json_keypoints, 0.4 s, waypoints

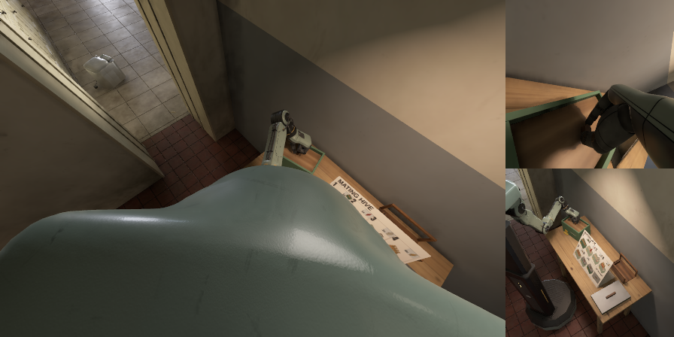R 601 -115 148, -18 -8 -98, 17 -98 5, 5, tips 19 39 148, 21 72 150, 8 54 76, -13 52 68. Base. Camera 88 15 966, 39 10 -91, 25 -97 0
{"arm": {"points": [622.8, -105.7, 266.2, 599.3, -102.6, 147.9, 603.4, -127.0, 149.0], "thumb": [19.0, 39.2, 148.3], "index": [21.2, 72.4, 149.6], "middle": [8.4, 53.8, 76.0], "ring": [-13.4, 51.5, 67.5]}, "base": [0.0, 0.0, 0.000]}

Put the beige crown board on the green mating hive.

{"arm": {"points": [623.0, -105.6, 265.4, 599.2, -100.3, 147.0, 604.1, -128.9, 148.3], "thumb": [18.8, 35.8, 148.4], "index": [20.5, 76.2, 149.6], "middle": [8.4, 53.8, 75.9], "ring": [-13.4, 51.0, 67.4]}}
